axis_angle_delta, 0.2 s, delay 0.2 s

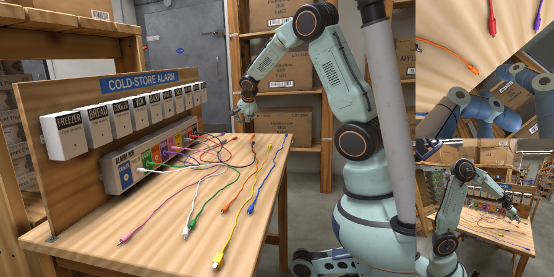R 417 -345 95, 25 -52 -82, 35 -74 58, 34, tips 0 29 103, 20 12 147, -20 11 147. Base. Camera 103 909 371, 37 -89 -26, -93 -36 -8

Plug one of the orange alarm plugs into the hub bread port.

position: -1.8 -5.5 -1.0; rotation: -0.01 0.00 -1.00 16.3; gripper: 3.4; thumb: 0.0 0.0 0.0; index: 0.0 0.0 0.0; middle: 0.0 0.0 0.0
base: 0.0 0.0 0.0
